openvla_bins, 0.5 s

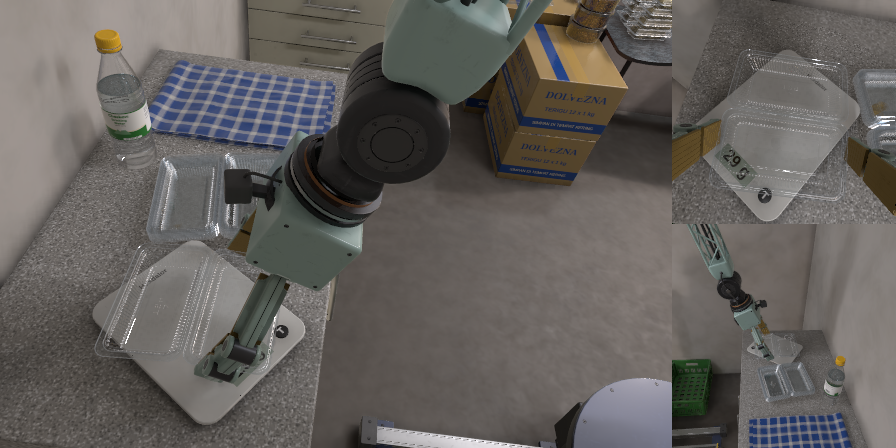R -133 98 619, -53 55 64, 6 -73 68, 164. Camera 575, 9 -67 -73

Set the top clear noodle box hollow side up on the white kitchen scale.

128 130 131 128 128 128 234
